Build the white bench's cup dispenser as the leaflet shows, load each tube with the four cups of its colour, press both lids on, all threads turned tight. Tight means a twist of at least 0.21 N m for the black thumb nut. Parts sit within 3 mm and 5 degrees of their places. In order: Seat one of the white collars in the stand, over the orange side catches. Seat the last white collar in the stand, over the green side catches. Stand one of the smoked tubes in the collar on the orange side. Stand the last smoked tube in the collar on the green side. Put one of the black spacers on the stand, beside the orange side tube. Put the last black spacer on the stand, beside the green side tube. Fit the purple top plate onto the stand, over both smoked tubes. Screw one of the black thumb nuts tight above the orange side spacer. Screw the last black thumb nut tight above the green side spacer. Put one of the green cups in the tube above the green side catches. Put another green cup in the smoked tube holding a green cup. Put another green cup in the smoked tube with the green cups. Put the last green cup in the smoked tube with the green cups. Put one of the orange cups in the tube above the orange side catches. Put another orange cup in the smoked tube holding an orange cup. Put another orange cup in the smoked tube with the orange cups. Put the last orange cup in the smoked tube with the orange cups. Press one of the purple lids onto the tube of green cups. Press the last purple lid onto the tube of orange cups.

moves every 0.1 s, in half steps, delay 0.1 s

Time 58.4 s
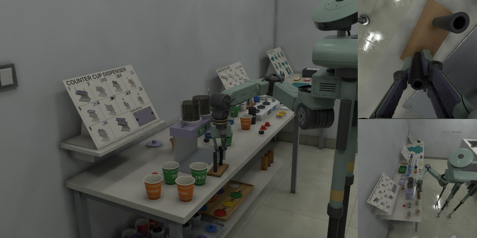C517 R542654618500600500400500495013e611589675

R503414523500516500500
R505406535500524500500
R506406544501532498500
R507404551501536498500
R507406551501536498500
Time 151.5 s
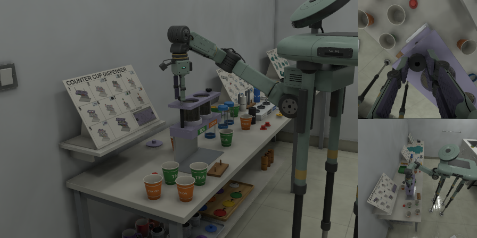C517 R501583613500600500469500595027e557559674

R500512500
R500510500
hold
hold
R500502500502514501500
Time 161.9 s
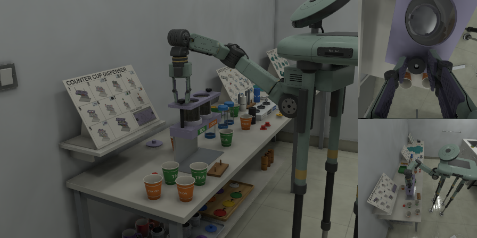C517 R502587614501600500597499475038e562553675

hold
R500500500500492500500
R498500499500456500500
R500500500500416500500e480532502
R500500500500394500500
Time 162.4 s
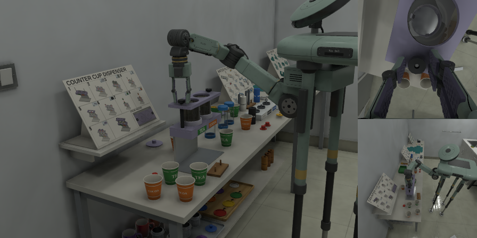C517 R501587614500600500599500488039e561554675

R500502500500392500500
R500500500500392500500
R500500500500390500500
R500500500500392500500
R500500500502388501500e494508500
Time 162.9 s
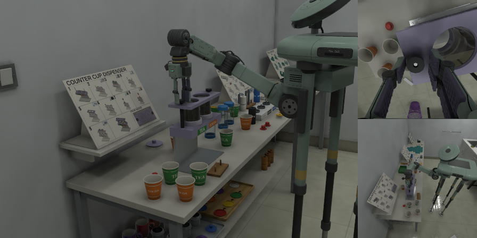C517 R502587614500600500573500569039e556563676

R500500500502390501500
R500500500500392500500e504494502
R500502500500390500500
R500498500500388500500e504496502
R500500500500388500500e502498501
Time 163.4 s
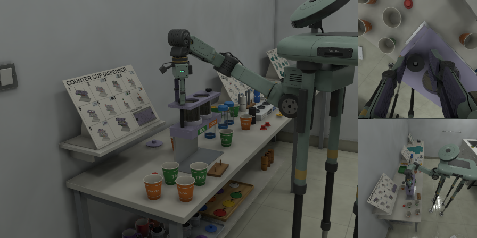C517 R501587614499600501472499596039e555564676

R500500500500392500500
R500500500500392500500e502498501
R500500500500390500500
R500498500500390500500e504494502
R500500500500392500500
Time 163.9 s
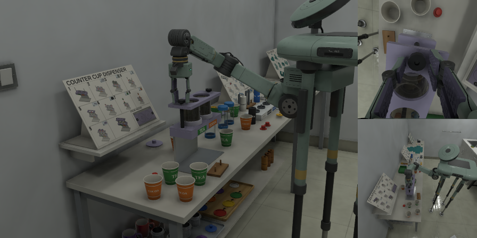C517 R501587614499600500407499536039e555564676

R500500500502390501500e502496501
R500502500500388500500e502498501
R500498500500392500500e500500500
R500500500500390500500e501498498
R500500500500390500500
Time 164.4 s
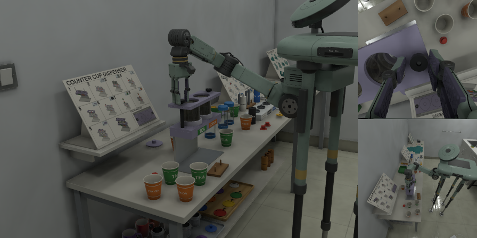C517 R501587614499600499425499433039e555564676

R500500500500390500500e501498498
R500500500500388500500
R500498500502390501500e493510497
R500500500500390500500e490516498
R500500500500398500500e494506498
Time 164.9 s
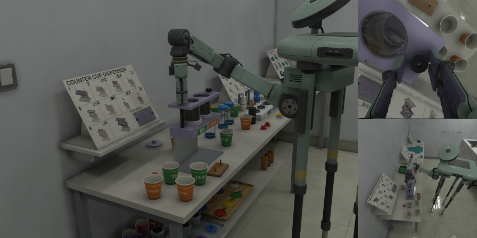C517 R502587614500600499516499401039e554566676

R500500500500434500500
R500500500
R500500500500496500500
R500500500500500500471
R500500500
hold
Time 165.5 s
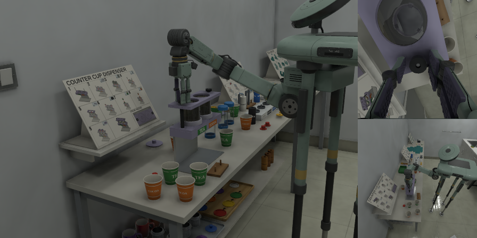C517 R502587614501600499561499421039e553567676

hold
hold
hold
hold
hold
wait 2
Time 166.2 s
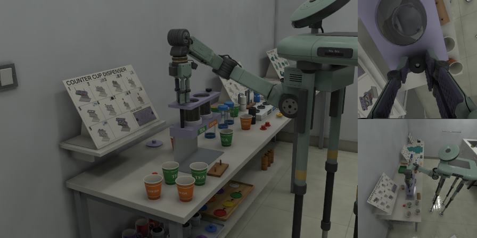C517 R502587614501600499561499421027e553567676

hold
hold
R499500502502546501500
R499500502502590501500
R499500502500610500500
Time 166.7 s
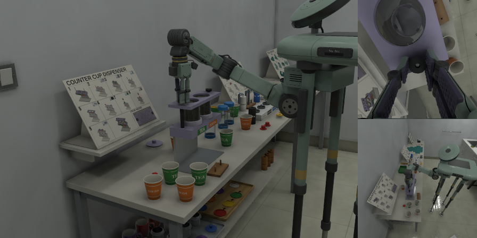C517 R502587614501600499552499415027e554566676

R498500504500612500500
R498500504502610501500e523464501
R498500506502612501500
R498500506500614500500
R498500506500612500500e511484500
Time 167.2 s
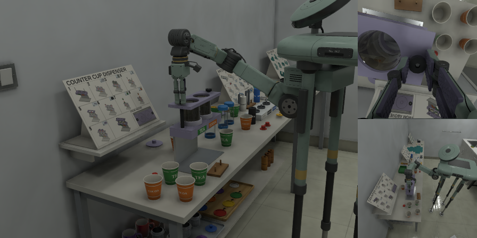C517 R502587613500600499466499406027e559558676

R497500507502610501500
R499500508502612501500e500500500
R499500508502614501500e502498501
R501500509503614499500e497504501
R501500509503612499500e504494500
